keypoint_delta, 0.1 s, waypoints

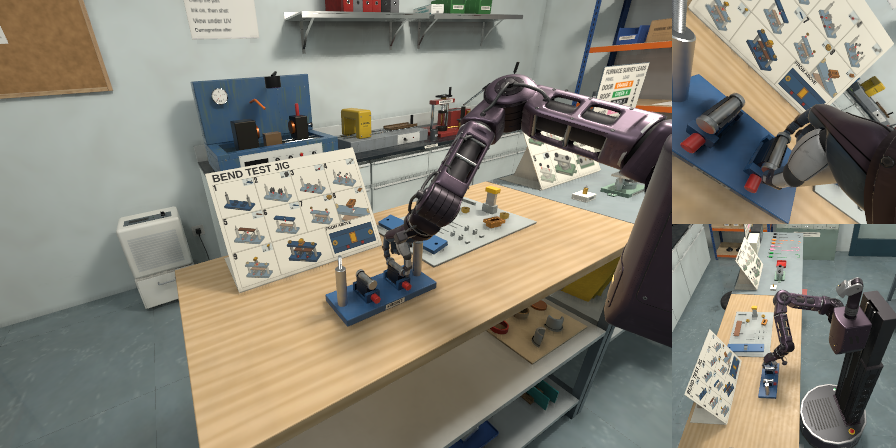R 113 405 622, -1 100 1, -47 -1 88, 34, tips 12 6 104, 13 68 105, 5 38 53, -9 35 48, -18 34 43. Base. Camera 472, -3 43 90, 100 6 0

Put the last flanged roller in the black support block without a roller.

R500502500493500513507501486t501509500i501492499m500499501r500500500l500500500 B500500500
